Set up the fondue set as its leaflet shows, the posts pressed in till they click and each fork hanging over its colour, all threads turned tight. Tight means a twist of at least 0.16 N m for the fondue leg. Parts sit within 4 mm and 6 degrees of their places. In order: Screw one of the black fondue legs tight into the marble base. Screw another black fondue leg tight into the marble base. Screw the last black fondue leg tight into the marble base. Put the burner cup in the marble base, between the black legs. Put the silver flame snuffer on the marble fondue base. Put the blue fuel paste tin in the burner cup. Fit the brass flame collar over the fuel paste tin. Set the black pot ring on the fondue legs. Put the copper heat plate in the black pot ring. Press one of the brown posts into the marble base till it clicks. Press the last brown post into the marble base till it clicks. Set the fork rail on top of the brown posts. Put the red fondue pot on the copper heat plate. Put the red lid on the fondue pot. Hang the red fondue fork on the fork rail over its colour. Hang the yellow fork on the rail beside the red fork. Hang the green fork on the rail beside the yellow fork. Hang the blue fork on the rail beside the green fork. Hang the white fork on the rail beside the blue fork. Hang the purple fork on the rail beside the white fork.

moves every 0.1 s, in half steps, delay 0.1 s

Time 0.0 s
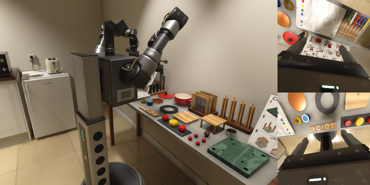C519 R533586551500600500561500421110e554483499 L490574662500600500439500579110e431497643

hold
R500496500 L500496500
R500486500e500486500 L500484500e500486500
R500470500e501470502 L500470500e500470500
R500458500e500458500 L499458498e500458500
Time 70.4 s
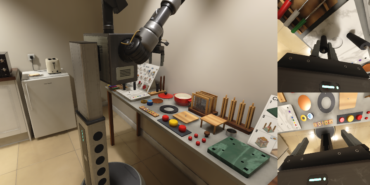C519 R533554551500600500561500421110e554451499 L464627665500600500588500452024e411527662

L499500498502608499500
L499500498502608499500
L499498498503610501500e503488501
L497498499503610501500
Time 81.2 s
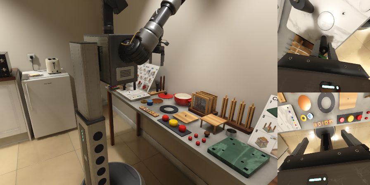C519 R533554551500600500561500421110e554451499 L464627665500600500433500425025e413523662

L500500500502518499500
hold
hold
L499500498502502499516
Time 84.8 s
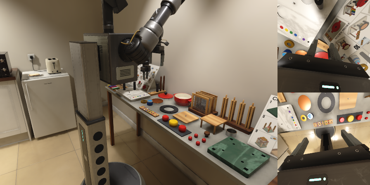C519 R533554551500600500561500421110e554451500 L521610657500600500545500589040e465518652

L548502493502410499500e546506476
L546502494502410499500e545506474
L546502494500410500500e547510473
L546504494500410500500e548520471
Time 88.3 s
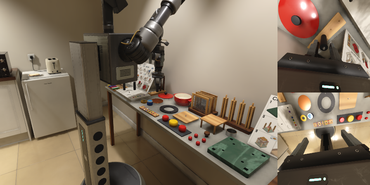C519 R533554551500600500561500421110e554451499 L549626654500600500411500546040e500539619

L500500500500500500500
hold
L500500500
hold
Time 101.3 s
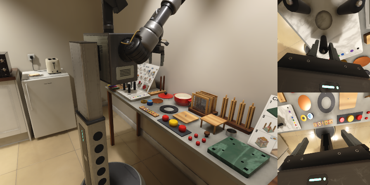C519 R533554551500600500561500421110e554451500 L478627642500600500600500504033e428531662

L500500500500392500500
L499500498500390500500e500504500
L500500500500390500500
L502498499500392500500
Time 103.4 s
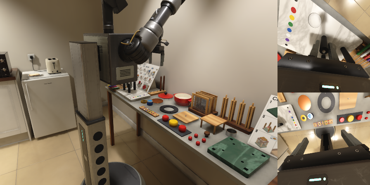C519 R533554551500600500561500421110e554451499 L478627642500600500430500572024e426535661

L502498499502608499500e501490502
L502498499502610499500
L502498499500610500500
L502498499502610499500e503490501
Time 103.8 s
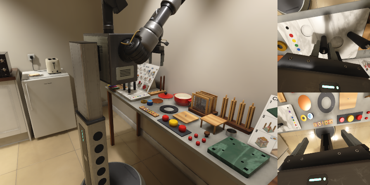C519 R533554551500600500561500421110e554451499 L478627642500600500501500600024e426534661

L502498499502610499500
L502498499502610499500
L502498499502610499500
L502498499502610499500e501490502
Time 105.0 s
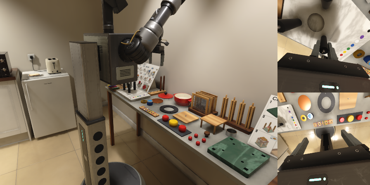C519 R533554551500600500561500421110e554451499 L478628642500600500566500425024e429529662

L502498499501610497500
L502496499501608497500
L502496499501608497500
L502496499501610497500
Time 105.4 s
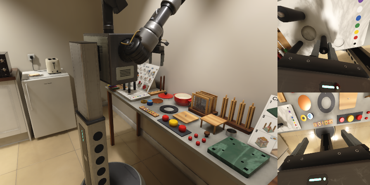C519 R533554551500600500561500421110e554451499 L478628642500600500491500400024e430527662

L502496499501610497500e500488500
L502496499501608497500
L502496499502608499500
L502496499502610499500
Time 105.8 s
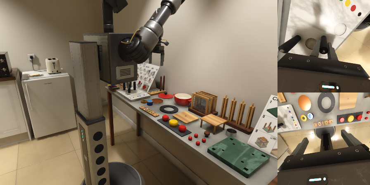C519 R533554551500600500561500421110e554451500 L478628642500600500422500438024e431525662

L502496499501608497500e506484499
L502496499501602497500
L502496499502564499500
hold
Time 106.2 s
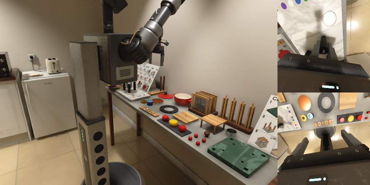C519 R533554551500600500561500421110e554451499 L478628642500600500400500507024e432523662

L502496499499504498500
hold
hold
L502496499501480497510
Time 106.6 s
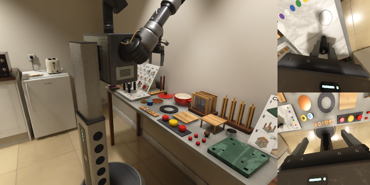C519 R533554551500600500561500421110e554451499 L478628642500600500401500512024e432523662

L502496499499456498509
L502496499499426498500
L502496499500404500500
L497500499500394500500
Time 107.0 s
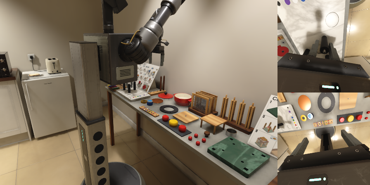C519 R533554551500600500561500421110e554451499 L479627642500600500407500463033e431524662

L500502500500392500500
L497502499498392501500e494506501
L498500501499390498500
L500498500500390500500
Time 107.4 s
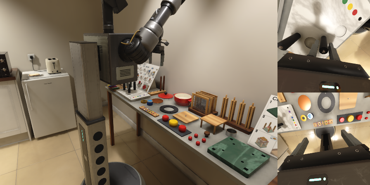C519 R533554551500600500561500421110e554451499 L478627642501600500462500408033e430526662

L499500498500392500500
L499500498500392500500e500502500
L500500500500390500500
L503500501498390501500
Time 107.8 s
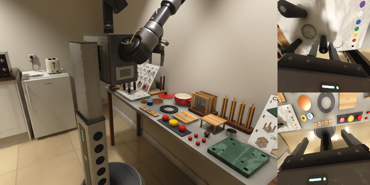C519 R533554551500600500561500421110e554451499 L478627642501600500539500408033e429527662

L500500500498390501500
L500500500500390500500
L499500498500390500500e496506500
L499498498500390500500
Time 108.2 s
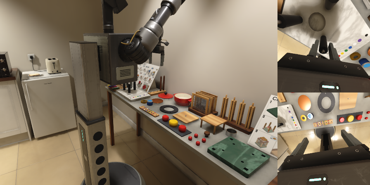C519 R533554551500600500561500421110e554451499 L478627642501600500594499466033e428530662

L500498500500392500500
L500500500500392500500
L500500500498392501500e496506500
L500500500498390501500
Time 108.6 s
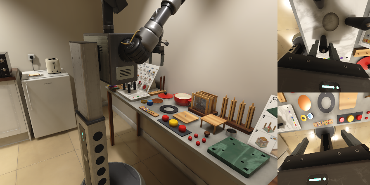C519 R533554551500600500561500421110e554451499 L478627642501600500590499543033e427532662

L500500500500390500500
L499500498500392500500e496506500
L499500498499390498500
L500500500500390500500
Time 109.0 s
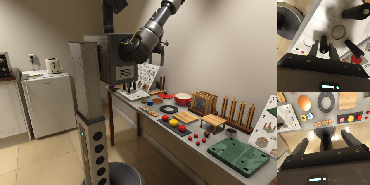C519 R533554551500600500561500421110e554451499 L478627642501600500531500595033e426533662

L500500500498390501500e500502500
L502500499498390501500
L502498499500390500500
L500500500500390500500
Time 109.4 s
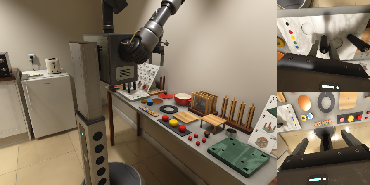C519 R533554551500600500561500421110e554451499 L479627642500600500452500588033e426534661

L500500500499400498500
L500500500500438500500e498498501
L499500498500476500500
hold
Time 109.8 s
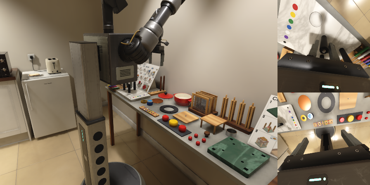C519 R533554551500600500561500421110e554451499 L478627642501600500417501556033e426535661

hold
L500498500500520500467
L500498500500542500500
L500500500500572500500
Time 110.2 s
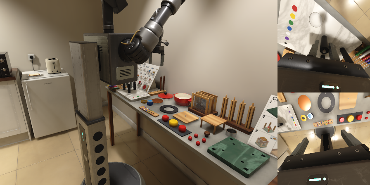C519 R533554551500600500561500421110e554451499 L478627642501600500426500567025e426535661

L502500499500596500500
L502500499500608500500e507490501
L502500499500610500500
L502500499502610499500
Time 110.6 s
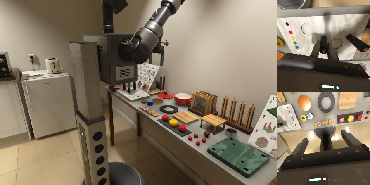C519 R533554551500600500561500421110e554451499 L478627642500600500491500600024e426533662

L502500499502608499500
L502500499502610499500
L502500499502610499500e507486501
L502500499502608499500
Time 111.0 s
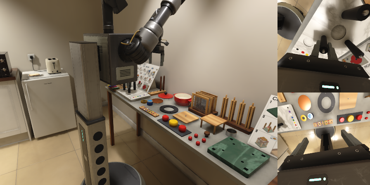C519 R533554551500600500561500421110e554451499 L478627642500600500566500575024e427532662

L502500499502610499500
L502500499502610499500
L502500499502608499500
L502500499501608497500
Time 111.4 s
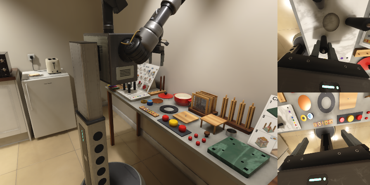C519 R533554551500600500561500421110e554451499 L478627642500600499600500505024e428531662

L502500499501612497500e503488501
L502500499501610497500
L502500499501610497500
L502500499501610497500
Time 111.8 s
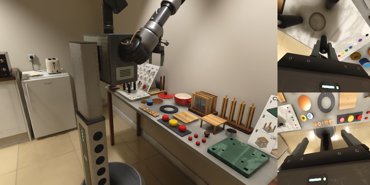C519 R533554551500600500561500421110e554451499 L478627642500600500573500431024e429529662

L502498499501610497500
L502498499501608497500e504486500
L502498499501610497500
L502498499501610497500
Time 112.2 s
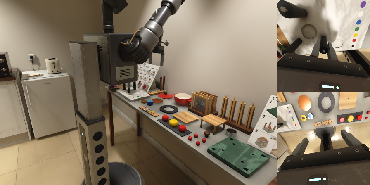C519 R533554551500600500561500421110e554451499 L478627642500600500501500400024e430527662

L502498499501610497500
L502498499499608498500
L502498499499610498500e504486500
L502498499501610497500
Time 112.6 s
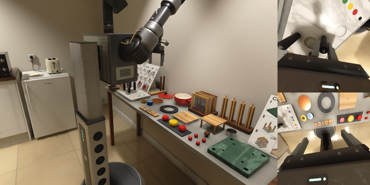C519 R533554551500600500561500421110e554451499 L478627642500600500428500431024e431525662

L502498499502608499500
L502498499502610499500
L502498499501602497500
L502498499502566499500
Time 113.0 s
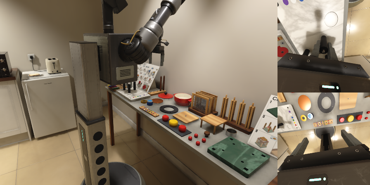C519 R533554551500600500561500421110e554451499 L478627642500600500400500502024e432524662

hold
hold
hold
L502498499499480498510
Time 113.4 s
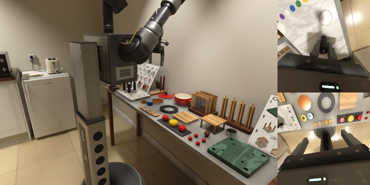C519 R533554551500600500561500421110e554451499 L478627642500600500401500513024e432523662

L502498499499456498508
L502498499500426500500e498500501
L498500501500402500500
L500500500500392500500
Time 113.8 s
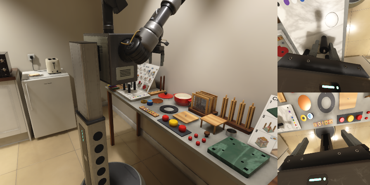C519 R533554551500600500561500421110e554451499 L479627642500600500407500464032e431524662

L497500499500392500500
L498500501500390500500e494504501
L500500500500392500500
L502500499500390500500
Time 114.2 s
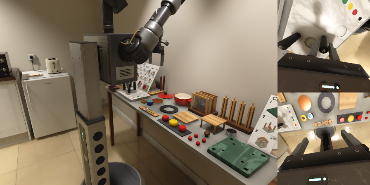C519 R533554551500600500561500421110e554451500 L478627642501600500461500408032e430526662

L500500500500390500500
L500500500500390500500
L500500500499390498500e496504500
L499500498499390498500
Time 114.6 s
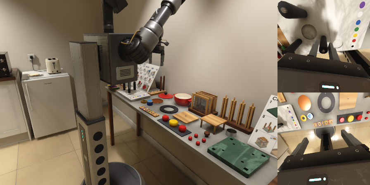C519 R533554551500600500561500421110e554451499 L478627642501600500540500408032e429528662

L500498500498392501500
L500500500498392501500
L500500500500390500500
L500500500500390500500e496504500
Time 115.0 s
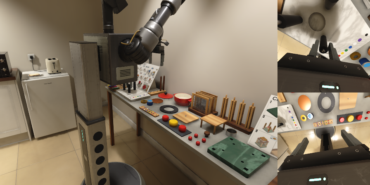C519 R533554551500600500561500421110e554451499 L479627642501600500594499465032e428530662

L499500498498390501500
L500500500498390501500
L500500500500390500500
L500500500500390500500e500502500
